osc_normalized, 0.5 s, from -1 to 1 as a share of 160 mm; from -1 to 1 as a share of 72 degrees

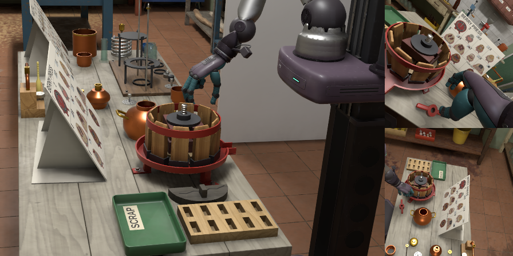R 338 -145 144, 0 0 -100, 100 8 0, 50, tips 15 14 125, 24 79 125, 6 80 125, -10 40 66, -21 39 60. Base. Camera 832 1543 799, -25 -89 -39, -97 24 6

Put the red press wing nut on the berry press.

[-0.059, -0.095, -0.446, -0.004, 0.001, 0.164, -0.05, 0.000, 0.000, 0.000, 0.000, 0.000, 0.000, 0.000, 0.000, 0.000, 0.000, 0.000, 0.000, 0.000, 0.000, 0.000, 0.000, 0.000, 0.000]
